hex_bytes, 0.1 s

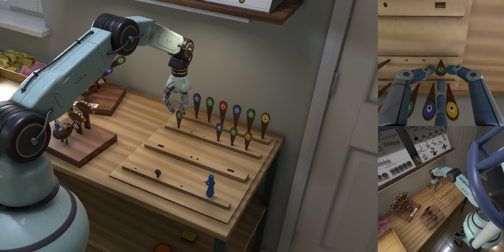R -14 807 1316, 0 100 -1, -54 1 84, 27, tips 0 -22 147, 18 10 147, -19 11 147. Base. Camera 919, 2 56 83, 100 -3 0

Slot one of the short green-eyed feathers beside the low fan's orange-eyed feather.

7FE80785F800800800E2280080080080080080080E7F87FF800800800
